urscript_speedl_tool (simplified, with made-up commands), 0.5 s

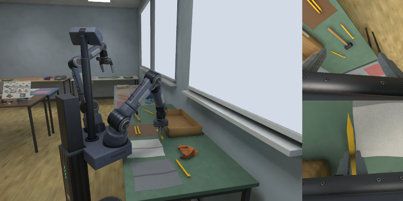R 77 628 1357, 0 100 1, -98 0 -20, 11. L -399 158 1703, 14 96 24, -87 0 49, 110. Base. Camera 688, 0 25 97, 100 0 0

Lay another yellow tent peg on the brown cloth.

right: speedl(in_tool([-0.149, 0.125, -0.028, 0.01, 0.02, 0.01]), a=5)
right: rq_move(255)
left: speedl(in_tool([-0.001, 0.000, 0.001, 0.00, 0.00, 0.00]), a=5)
left: rq_move(0)
set_base([0.000, 0.000, 0.000])
